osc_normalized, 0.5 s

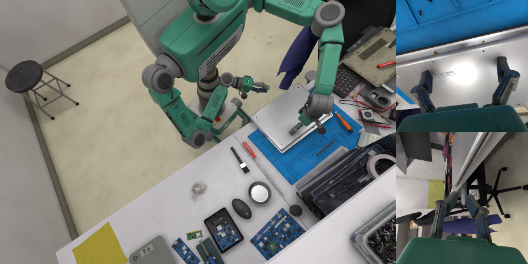R 310 116 777, 83 52 -23, -21 -10 -97, 18. L 560 47 776, 0 0 -100, -24 -97 0, 116. Base. Camera 544 -502 1767, -33 20 -92, 74 66 -12

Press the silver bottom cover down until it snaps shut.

[0.000, 0.000, 0.000, 0.000, 0.000, 0.000, 0.69, 0.054, -0.036, 0.000, -0.001, -0.005, -0.013, -0.99, 0.000, 0.000, 0.000]
